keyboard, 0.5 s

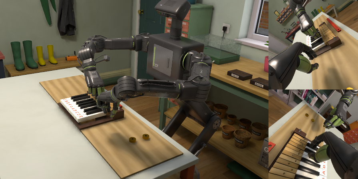R -153 576 1210, 1 100 -2, 49 -3 -87, 18, tips 16 31 124, 24 63 126, 7 65 126, -10 42 57, -22 42 51. L -85 557 1040, -10 98 17, 62 19 -76, 19, tips 15 -30 125, 24 -64 126, 6 -64 125, -10 -41 66, -21 -39 60. Base. Camera 675, 1 40 92, 100 -4 0

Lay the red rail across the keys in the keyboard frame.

R> d14 r7 w92 e39 l1 z4 thumb -1 -2 0 index 0 2 0 middle 0 1 0 ring 0 0 6 little 1 -2 7 L> r1 w1
